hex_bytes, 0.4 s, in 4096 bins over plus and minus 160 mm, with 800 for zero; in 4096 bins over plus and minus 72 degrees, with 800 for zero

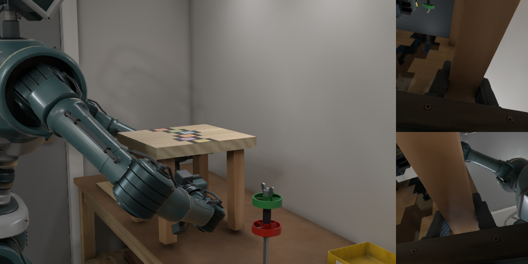R -88 359 1303, -53 -26 81, -84 -1 -55, 34. L 17 364 1543, 55 -21 -81, 83 -1 56, 34. Base. Camera 549, 0 20 98, 100 0 0

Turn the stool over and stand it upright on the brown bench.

86C8017E07FF7BD7F8FFB8238047FB80283780BFEE800800800
